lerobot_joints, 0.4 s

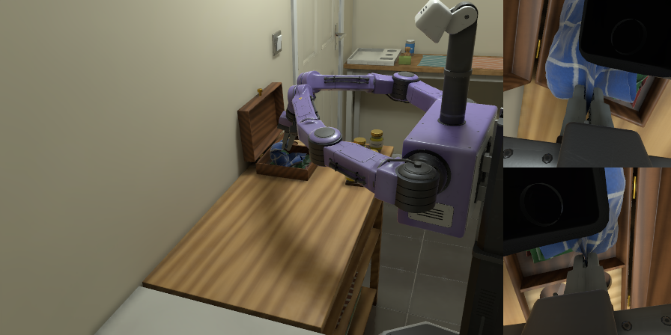R joints 94 45 92 80 -64 -93 -42, 643 -233 915, 28 13 -95, 92 24 30, 3. L joints 91 -15 99 42 -78 -99 10, 618 -135 913, 32 -8 -94, -92 -24 -29, 9. Torso joints 648. Base. Camera -166 1277 1642, 50 -74 -45, -85 -53 -7
{"right_j1.pos": 94.1, "right_j2.pos": 44.6, "right_j3.pos": 92.2, "right_j4.pos": 79.9, "right_j5.pos": -63.7, "right_j6.pos": -93.0, "right_j7.pos": -41.7, "right_grip.pos": 4, "left_j1.pos": 91.5, "left_j2.pos": -15.0, "left_j3.pos": 98.6, "left_j4.pos": 41.7, "left_j5.pos": -78.0, "left_j6.pos": -98.6, "left_j7.pos": 10.1, "left_grip.pos": 9, "t1.pos": 648.3, "forward.pos": 0.0, "left.pos": 0.0, "turn_left.pos": 0.0}

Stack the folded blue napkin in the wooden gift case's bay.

{"right_j1.pos": 93.3, "right_j2.pos": 44.9, "right_j3.pos": 90.3, "right_j4.pos": 80.5, "right_j5.pos": -60.6, "right_j6.pos": -96.1, "right_j7.pos": -41.8, "right_grip.pos": 0, "left_j1.pos": 87.9, "left_j2.pos": -14.6, "left_j3.pos": 101.2, "left_j4.pos": 43.9, "left_j5.pos": -77.5, "left_j6.pos": -102.0, "left_j7.pos": 14.5, "left_grip.pos": 5, "t1.pos": 652.1, "forward.pos": 0.0, "left.pos": 0.0, "turn_left.pos": 0.0}
